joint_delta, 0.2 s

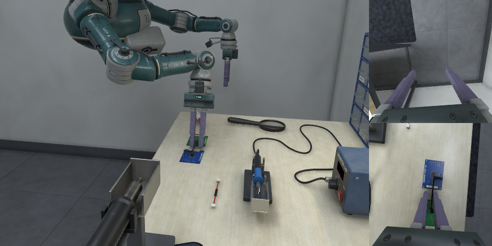R joints 45 42 -53 91 44 -103 -55, 354 -297 15, 0 -30 -95, -100 0 0, 13. L joints 61 47 -60 75 69 -92 23, 397 295 54, 0 0 -100, 0 100 0, 80. Torso joints 500. Camera 479 -1240 421, -16 93 -34, 99 17 1

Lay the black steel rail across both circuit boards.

R513486497470495506486500
